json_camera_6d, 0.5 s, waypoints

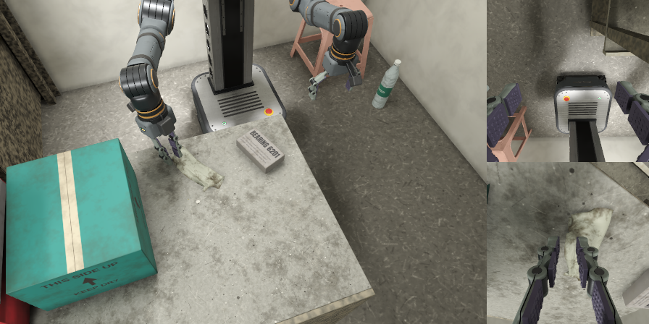R -185 -19 918, 16 66 73, 66 -62 42, 21. L 256 -202 1043, -1 54 84, -95 27 -18, 106. Camera 1590, 1 -55 -84
{"right": {"position": [-0.185, -0.019, 0.918], "rotation": [-0.732, -0.420, 0.537, 0.663, -0.621, 0.418], "gripper": 0.021}, "left": {"position": [0.256, -0.202, 1.043], "rotation": [0.322, 0.796, -0.513, -0.947, 0.267, -0.179], "gripper": 0.106}}

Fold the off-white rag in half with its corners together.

{"right": {"position": [-0.185, -0.023, 0.914], "rotation": [-0.728, -0.409, 0.551, 0.663, -0.624, 0.413], "gripper": 0.021}, "left": {"position": [0.256, -0.202, 1.043], "rotation": [0.322, 0.795, -0.514, -0.947, 0.267, -0.180], "gripper": 0.106}}
